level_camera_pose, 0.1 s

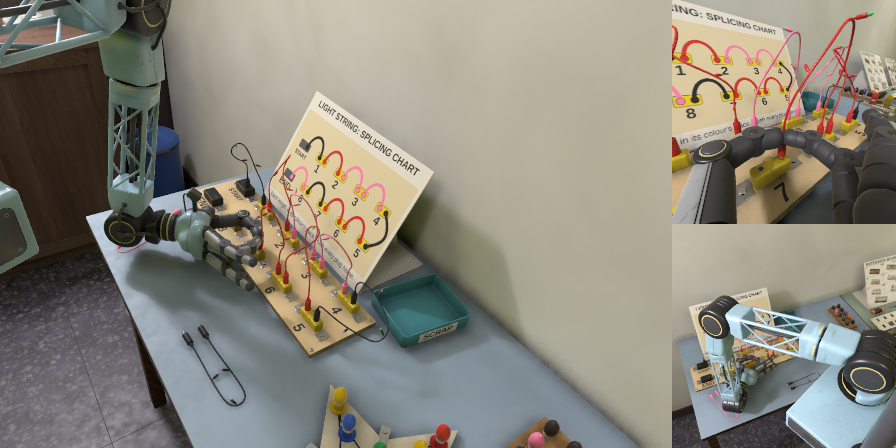R -104 680 814, 100 3 -5, -5 0 -100, 0, tips 0 -12 160, 30 107 170, 0 8 162, -30 114 166. Base. Camera 751, 5 61 79, 100 -9 0
R474670453600503495495500400000t500500500i500500500m500500500r500500500 B500500500

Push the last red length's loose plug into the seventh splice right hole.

Rt500515490i500497502m500477484r500499500
